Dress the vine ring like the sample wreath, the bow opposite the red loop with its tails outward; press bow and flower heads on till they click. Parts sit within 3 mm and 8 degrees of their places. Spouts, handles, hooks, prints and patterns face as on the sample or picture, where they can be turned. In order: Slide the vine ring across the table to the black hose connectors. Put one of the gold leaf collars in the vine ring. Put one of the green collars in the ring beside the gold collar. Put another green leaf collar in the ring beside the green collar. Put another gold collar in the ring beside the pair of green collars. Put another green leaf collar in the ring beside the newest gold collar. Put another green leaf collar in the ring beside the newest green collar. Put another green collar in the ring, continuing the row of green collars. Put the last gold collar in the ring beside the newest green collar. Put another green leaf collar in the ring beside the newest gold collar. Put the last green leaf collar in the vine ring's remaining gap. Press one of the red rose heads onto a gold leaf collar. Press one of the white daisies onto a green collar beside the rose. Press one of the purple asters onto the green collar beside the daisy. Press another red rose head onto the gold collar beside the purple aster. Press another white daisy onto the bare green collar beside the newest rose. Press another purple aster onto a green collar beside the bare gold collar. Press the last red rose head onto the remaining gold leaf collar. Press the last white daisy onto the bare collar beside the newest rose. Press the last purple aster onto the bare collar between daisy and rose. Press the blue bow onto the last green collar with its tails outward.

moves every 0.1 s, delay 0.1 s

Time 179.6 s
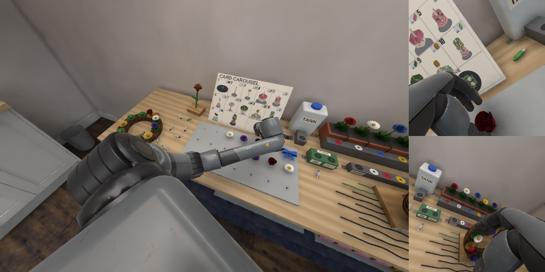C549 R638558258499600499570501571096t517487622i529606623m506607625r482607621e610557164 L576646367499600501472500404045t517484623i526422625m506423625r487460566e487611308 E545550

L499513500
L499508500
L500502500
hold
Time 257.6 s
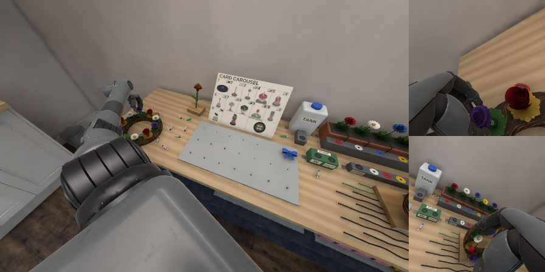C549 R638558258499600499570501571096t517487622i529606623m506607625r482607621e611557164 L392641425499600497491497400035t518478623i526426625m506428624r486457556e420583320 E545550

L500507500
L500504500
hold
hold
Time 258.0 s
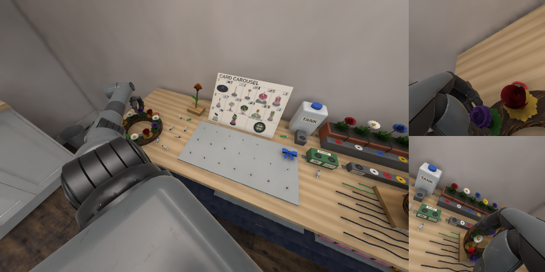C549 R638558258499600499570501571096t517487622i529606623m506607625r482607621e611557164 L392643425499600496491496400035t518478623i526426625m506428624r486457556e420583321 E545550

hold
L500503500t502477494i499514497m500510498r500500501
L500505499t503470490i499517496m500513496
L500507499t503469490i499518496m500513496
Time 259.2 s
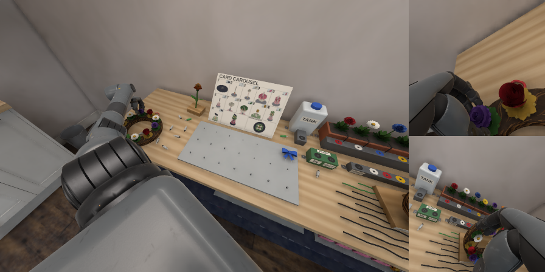C549 R638558258499600499570501571096t517487622i529606623m506607625r482607621e610557165 L392645425498600497491497400033t517478623i526427624m506429624r486457556e421584322 E545550

hold
L500505499
L500503499
L500502500
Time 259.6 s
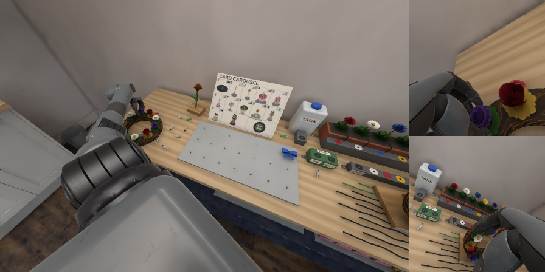C549 R638558258499600499570501571096t517487622i529606623m506607625r482607621e610557165 L392645425498600497491497400034t517478623i526427624m506428624r486457556e421584321 E545550

L500501499t502480495i499511498m500508498
L500500499t501493499i500504500m500503500
Lt500501500i500499500m500499500
Lt500501500
Lt500502500i500499500m500499500
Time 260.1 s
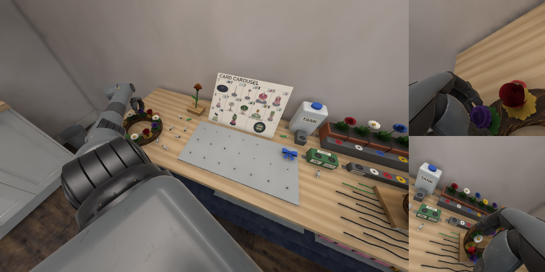C549 R638558258499600499570501571096t517487622i529606623m506607625r482607621e611557164 L392644424499600496491496400037t517480623i526425625m506427625r486457556e421584320 E545550

L500500500t500502500i500498500m500498500
Lt500505500i500496500m500496500r500501502
Li500496500m500496500r500501505
L500498500t500503500i500499500r500501505
L500493500r500501505
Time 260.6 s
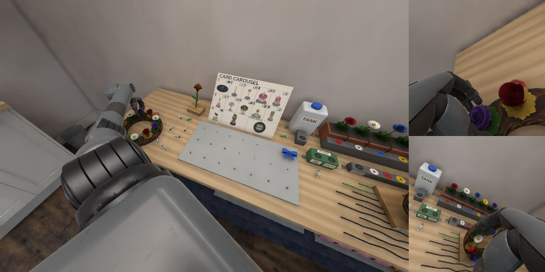C549 R638557258499600499570501571096t517487622i529606623m506607625r482607621e611557164 L392645424499600496491496400045t517484623i526421625m506423625r487458558e421584321 E545550

L500487500r500501505
L500477500r500501505
L504469498
L521472493e483501481
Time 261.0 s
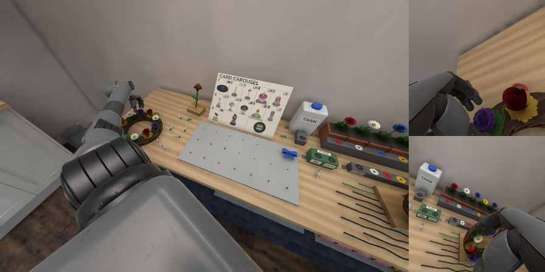C549 R638558258499600499570501571096t517487622i529606623m506607625r482607621e611557164 L392637424498600496492496400047t516485623i526422625m506422625r487459566e417583318 E545550

L538481487500501500500
L546489483
L550494482500502499500
L550498483
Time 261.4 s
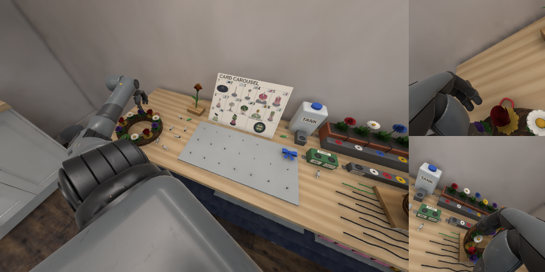C549 R638558258499600499570501571096t517487622i529606623m506607625r482607621e611557164 L406630420498600497491497400047t516485623i526422625m506422625r487460566e413586309 E545550

L550500483499502499500t500497500i500503500m500503500
L551500483t500495500i500505500m500505500
L551501482500502500500i500505500m500505500
L550500483500502500500t500496500i500505500m500505500
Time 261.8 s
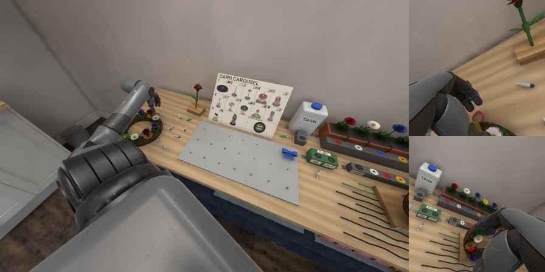C549 R638558258499600499570501571096t517487622i529606623m506607625r482607621e611557164 L428629413499600497488497401042t516483623i526424625m506424625r487460566e412592302 E545550

L550500483500502500500t500496500i500504500m500504500
L550500483500503499500
L551501483t501500500
L550500483500502500500t501495499i500504499m500504499r500500499
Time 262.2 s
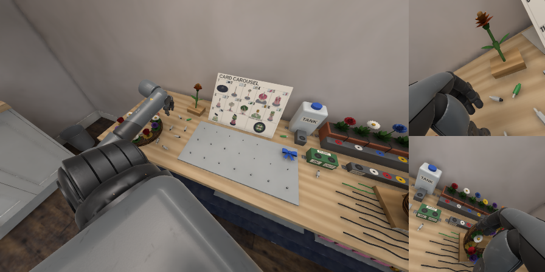C549 R638558258499600499570501571096t517487622i529606623m506607625r482607621e610557164 L453629404499600498485498401031t517478623i526430625m506430625r487460566e416598300 E545550

L550500483500503500500t501500500i500501500m500501500r500500501
L549500483t500495499i500503499m500502499r500500499
L550500483500502500500t499500500i500498500m500498500r500500501
L550500483500503500500
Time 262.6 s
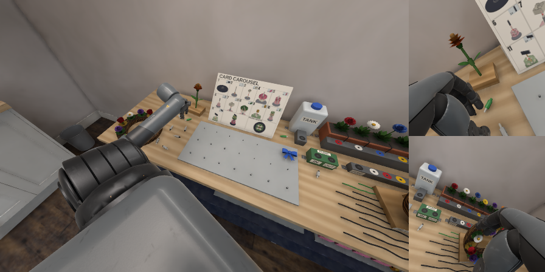C549 R638558258499600499570501571096t517487622i529606623m506607625r482607621e610557164 L472630398498600498482498402027t517476623i525432624m506432624r487460566e420601302 E545550

L551500483500503500500
L550500483500502500500t500501501
L550500483500503499500
L549500484e522505513
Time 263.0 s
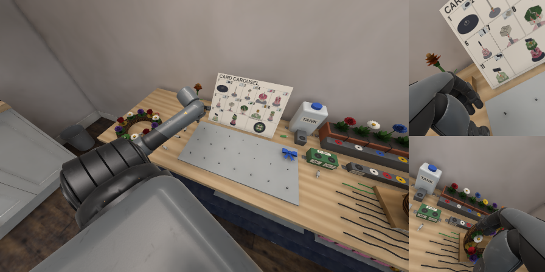C549 R638558258499600499570501571096t517487622i529606623m506607625r482607621e611557164 L494630391498600499479498402029t517476623i526430624m506430624r487460567e428604306 E545550

L550500483500502500500
L550500483500503500500
L550500483500503500500
L550500483500502500500
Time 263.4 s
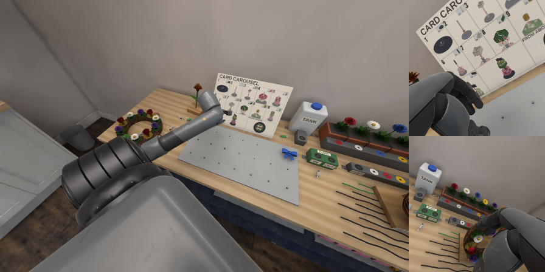C549 R638558258499600499570501571096t517487622i529606623m506607625r482607621e610557164 L519630383498600499474498403029t517476624i526430624m506430624r487460567e443608313 E545550

L550500483500502499500
L550500483500503499500
L551500483500503500500
L550500483500502500500
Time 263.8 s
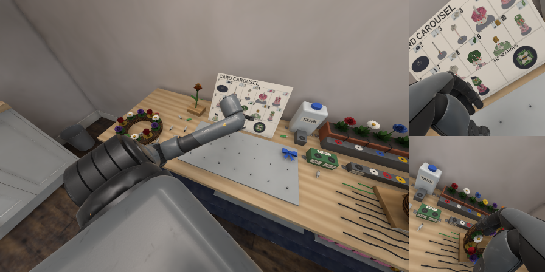C549 R638558258499600499570501571096t517487622i529606623m506607625r482607621e610557164 L538630376499600499472499404029t517476624i526430624m506430624r487460567e454609316 E545550

L550500483500502499500e537497506
L550500483501502499500
L550500483501502500500
L549500482500502500500
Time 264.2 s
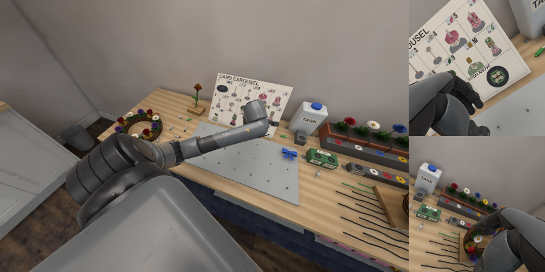C549 R638558258499600499570501571096t517487622i529606623m506607625r482607621e610557164 L560630369499600500469499405029t517476624i526430624m506430624r487460567e471608319 E545550

L550500482500502499500
L550500483500502499500
L550500483500502500500
L550503483501502500500
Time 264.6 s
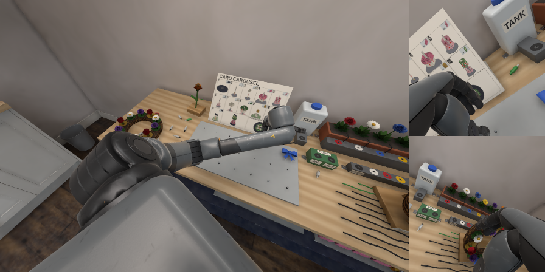C549 R638558258499600499570501571096t517487622i529606623m506607625r482607621e610557164 L585630361498600500466499406029t517476624i526430624m506430624r487460567e494603317 E545550

L550507482501502499500e537480497
L547514483500502499500e532474503
L542520486e531475498
L531526491500501499500e526484490
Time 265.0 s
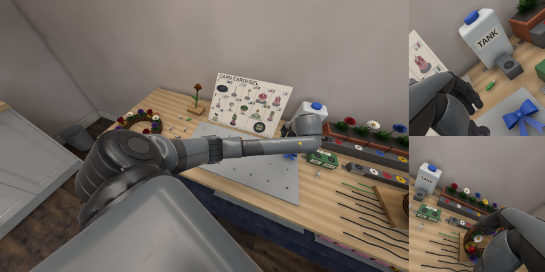C549 R638558258499600499570501571096t517487622i529606623m506607625r482607621e610557164 L604634355498600501463500407029t517476624i526430624m506430624r487460567e506595316 E545550

L520528493
L510524496
L503516499
L499509500
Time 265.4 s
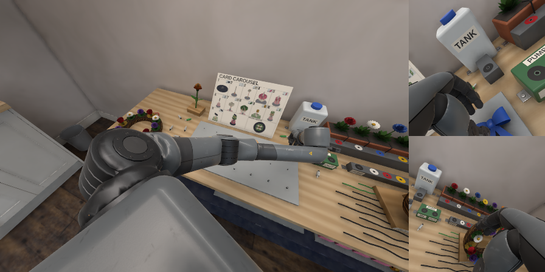C549 R638558258499600499570501571096t517487622i529606623m506607625r482607621e610557164 L614644351498600501462500408029t517476624i526430624m506430624r487460567e516590311 E545550

hold
hold
hold
L500506501
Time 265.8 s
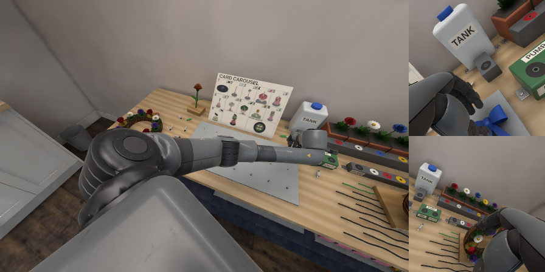C549 R638558258499600499570501571096t517487622i529606623m506607625r482607621e610557164 L614646351499600501462500408029t517476624i526430624m506430624r487460567e516591311 E545550

L501512501
L501515500
L500513500
L500508500
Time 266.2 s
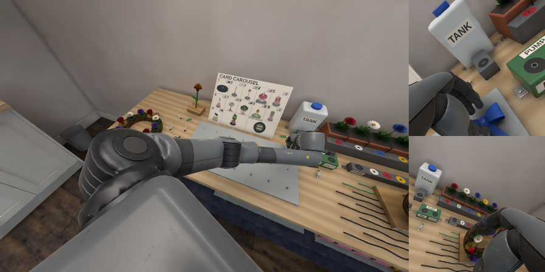C549 R638558258499600499570501571096t517487622i529606623m506607625r482607621e610557164 L614651352499600501462500408029t517476624i526430624m506430624r487460567e517591309 E545550

hold
hold
Lt500496500i500501501m500502501
Lt500491500i499507501m500508501
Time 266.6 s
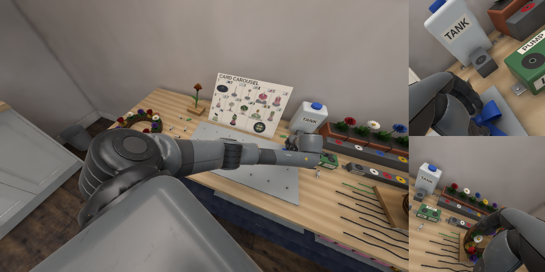C549 R638558258499600499570501571096t517487622i529606623m506607625r482607621e610557164 L614653352499600501462500408029t517476624i526430624m506430624r487460567e518591308 E545550

Lt500489500i499512500m500511500
Lt500495499i500503499m500503499r500500499
Lt501490497i500504498m500504498r500500497
Lt502484495i500506498m500505497
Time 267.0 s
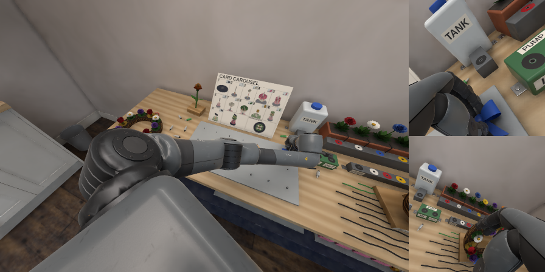C549 R638558258499600499570501571096t517487622i529606623m506607625r482607621e610557164 L614653352499600501462500408015t516469624i525437625m506438625r487460567e518591308 E545550

L500500500t502484495i499508498m500507497r500500497
Lt502487496i499506498m500505498r500500497
Lt501490497m500504498r500500497
Lm500504499r500500497
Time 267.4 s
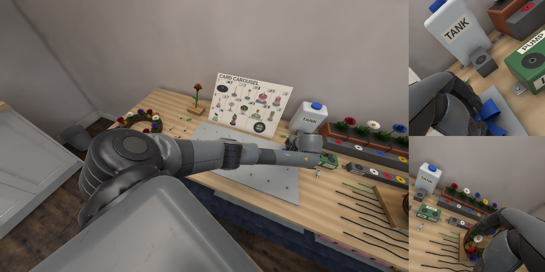C549 R638558258499600499570501571096t517487622i529606623m506607625r482607621e610557164 L614653352499600501462500408012t516467623i525437624m506439624r487459562e518591308 E545550

Li500505499r500500497
L500499500t502490497
L500494500r500499497
L499487500
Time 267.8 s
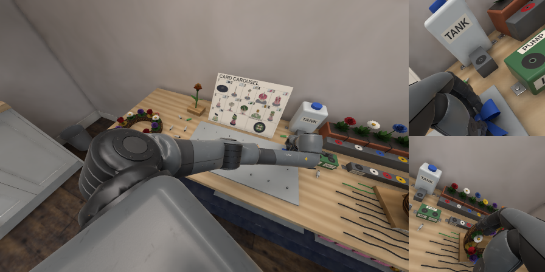C549 R638558258499600499570501571096t517487622i529606623m506607625r482607621e610557164 L614652351499600501462500408013t516467623i525437625m506439624r487459559e517591309 E545550

L499476500
L497467500m500504498r500499499
L494458501500501500500
L489453502t501489497r500499499e487496520
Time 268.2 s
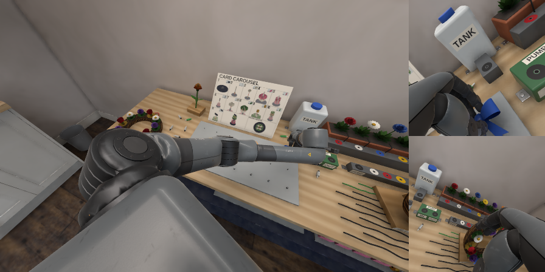C549 R638558258499600499570501571096t517487622i529606623m506607625r482607621e610557164 L614643352499600501462500408013t517467623i525437625m506439624r487458557e515591311 E545550

L482452503t501488496i499507498m500505498e482495524
L474454504t502486496m500506498e479498522
L466462506500501501500t502485495m500506497
L459469508
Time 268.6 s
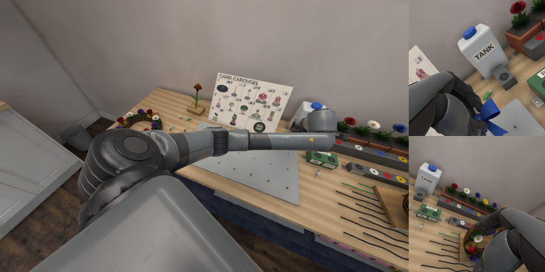C549 R638558258499600499570501571096t517487622i529606623m506607625r482607621e610557164 L606623353500600501462501408012t516467623i525437625m506439624r486457556e507590320 E545550

L453479509e461506520
L450487509499501501500
L448494509
L447499509
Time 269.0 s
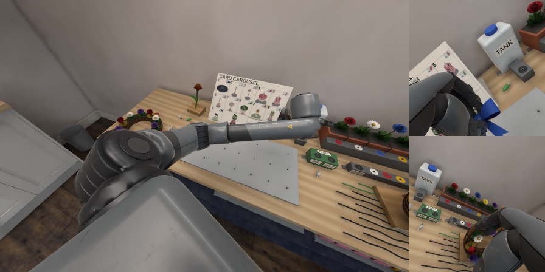C549 R638558258499600499570501571096t517487622i529606623m506607625r482607621e610557164 L587613356499600501460501408012t516467623i525437625m506439624r486457556e491593328 E545550

L446501509
L447501509500501500500
L447501509e450504500
L448501508e450501497
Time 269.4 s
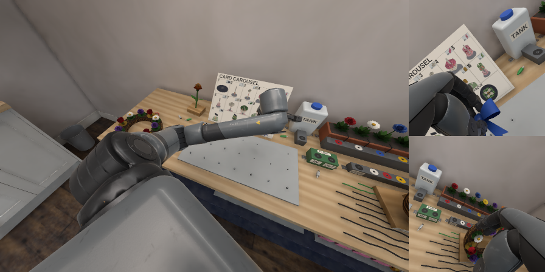C549 R638558258499600499570501571096t517487622i529606623m506607625r482607621e610557164 L561612360500600501459501409012t516467623i525437625m506439624r486457556e465598329 E545550

L447501508499500501500e450500493
L448501507499501501500
L448500507
L447500507e455500479
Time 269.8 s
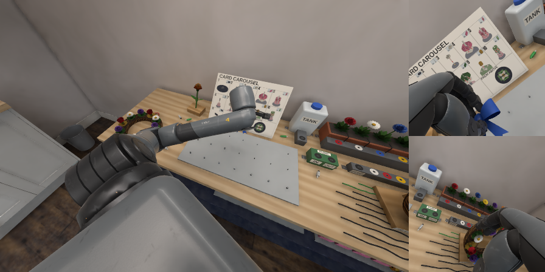C549 R638558258499600499570501571096t517487622i529606623m506607625r482607621e611557164 L541612363500600500459500409012t516467623i525437625m506439624r486457556e449598326 E545550

L447500507e458501474
L448500507
L448501507500501500500
L448501506
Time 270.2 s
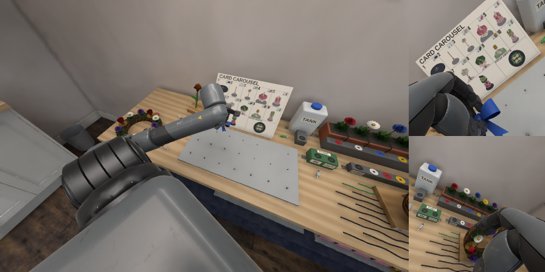C549 R638558258499600499570501571096t517487622i529606623m506607625r482607621e610557164 L515612366499600500458500409012t516467623i525437625m506439624r486457556e425598312 E545550

L448500506
L448500506500501501500
L447500506
L448500505
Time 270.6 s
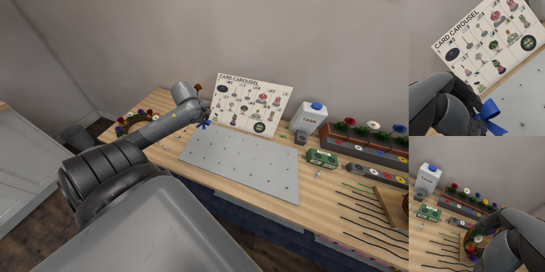C549 R638558258499600499570501571096t517487622i529606623m506607625r482607621e611557164 L495612368499600500457500410012t516467623i525437625m506439624r486457556e414597300 E545550

L447500505
L447500505
L447500505500501500500
L448501504
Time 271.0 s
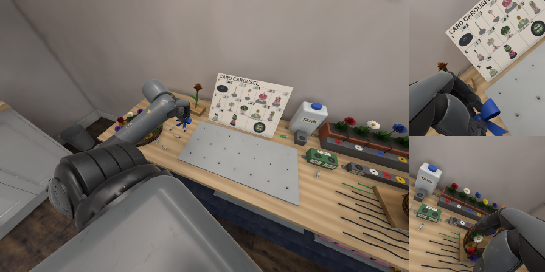C549 R638558258499600499570501571096t517487622i529606623m506607625r482607621e610557164 L469612371499600500456499410012t516467623i525437625m506439624r486457556e406595281 E545550

L448501504
L447500504
L447500504
L447500504500501501500
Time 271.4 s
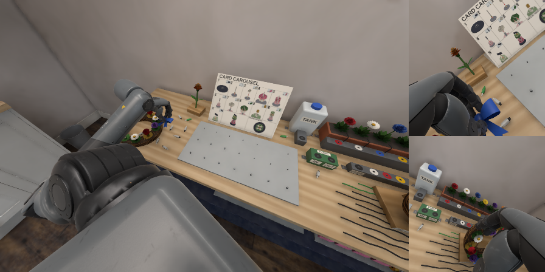C549 R638558258499600499570501571096t517487622i529606623m506607625r482607621e610557164 L449612372499600499455499411012t516467623i525437625m506439624r486457556e404593274 E545550

L448500504
L448500504
L447500503
L447501502
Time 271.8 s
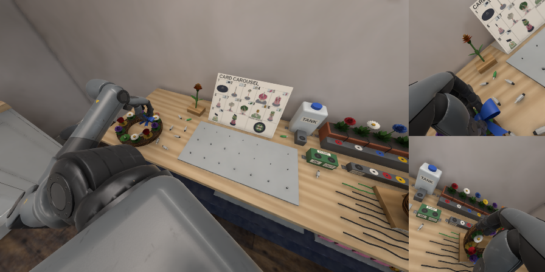C549 R638558258499600499570501571096t517487622i529606623m506607625r482607621e610557164 L426612373499600499454499411012t516467623i525437625m506439624r486457556e402591269 E545550

L448503502
L448506503500501500500
L450512503
L453520502
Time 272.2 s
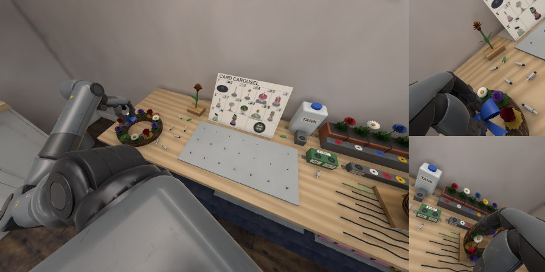C549 R638558258499600499570501571096t517487622i529606623m506607625r482607621e610557164 L403614374499600499454499411012t516467623i525437625m506439624r486457556e400588270 E545550

L460530502500500501500
L468537501
L479539501
L489535500
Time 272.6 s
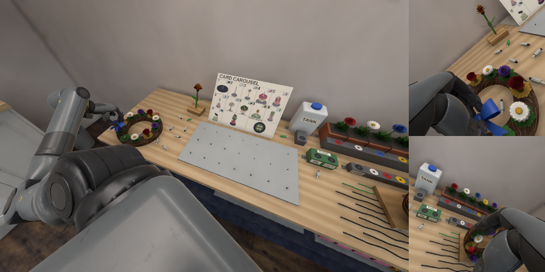C549 R638558258499600499570501571096t517487622i529606623m506607625r482607621e611557164 L384628375499600498453498412012t516467623i525437625m506439624r486457556e401589273 E545550

L496525500
L499517500t502489497m500505498
L501508500t501491497i500506498m500504498
hold
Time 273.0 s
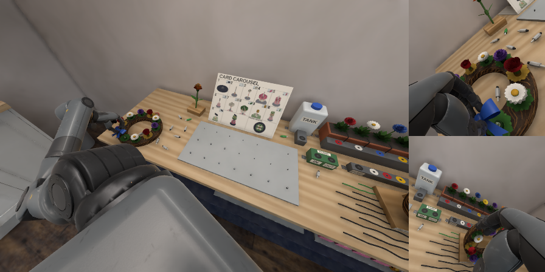C549 R638558258499600499570501571096t517487622i529606623m506607625r482607621e611557164 L382637375498600498453498412012t516467623i525437625m506439624r486457556e403591274 E545550

hold
Li500505499m500504499
L500500500500501500500
L502502499500502501500
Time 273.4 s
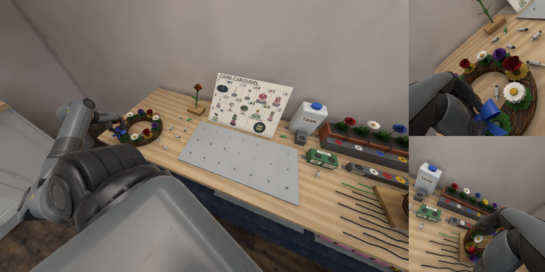C549 R638558258499600499570501571096t517487622i529606623m506607625r482607621e610557164 L382638375498600499453498412013t516467623i525437624m506439624r486457556e403592274 E545550

L504504498500502502500
L505507496500503504500
L506508496500503505500
L504508498499503503500
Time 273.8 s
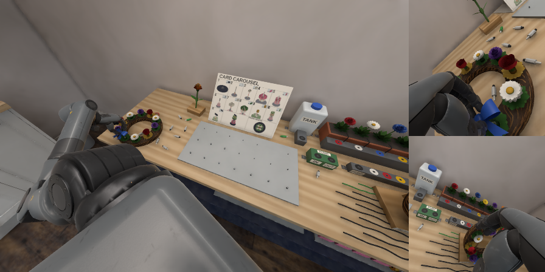C549 R638558258499600499570501571096t517487622i529606623m506607625r482607621e611557164 L383640374494600499450496414013t516467623i525437625m506439624r486457556e403592272 E545550

L501508499
L501507500
L500506500
hold
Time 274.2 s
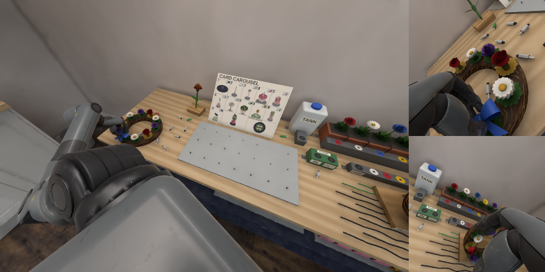C549 R638558258499600499570501571096t517487622i529606623m506607625r482607621e610557164 L384643373492600498448494415013t516467623i525437625m506439624r486457556e404593272 E545550

hold
L500499500500500501500
L500500500
hold
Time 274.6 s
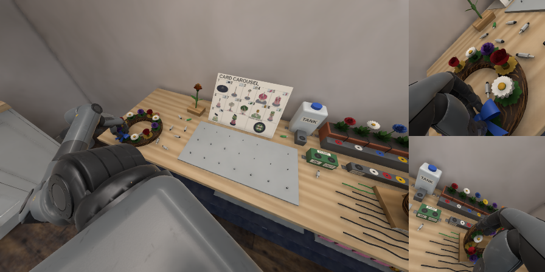C549 R638558258499600499570501571096t517487622i529606623m506607625r482607621e610557164 L384644373492600498448494415013t516467623i525437625m506439624r486457556e404593273 E545550

Lt502488497i500506498m500505498
L500501500t503484495i499508497m500507496
L500503500t503483495i499509497m500508496
L500505500
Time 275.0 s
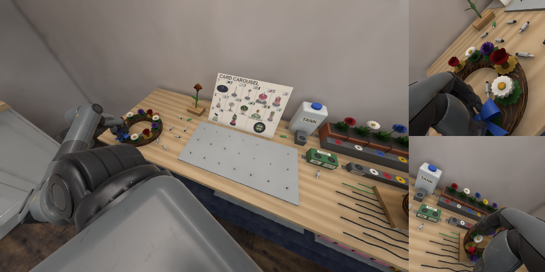C549 R638558258499600499570501571096t517487622i529606623m506607625r482607621e611557164 L384644373491600498448494415012t517467623i525438624m506439623r486457556e404593273 E545550

L500506500m500507497
L500507500t502481494i499509497m500508497
L500508500t502483494m500507497
L500509501t503480493i499510497m500508497
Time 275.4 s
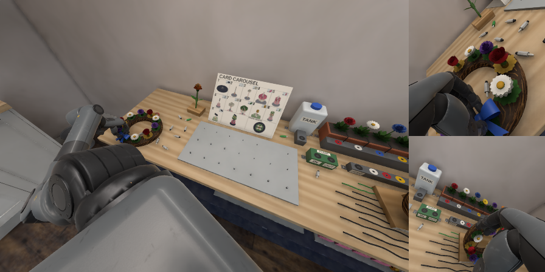C549 R638558258499600499570501571096t517487622i529606623m506607625r482607621e610557165 L384645374491600498448494415012t516467623i525438624m506440623r486457556e404594274 E545550

L500509501500500499500t503478492i499511497m500509496
Lt503475491i499512496m500510496
L500509501
L500508501
R499499502 L500506501t504476491i499511496
L500503501
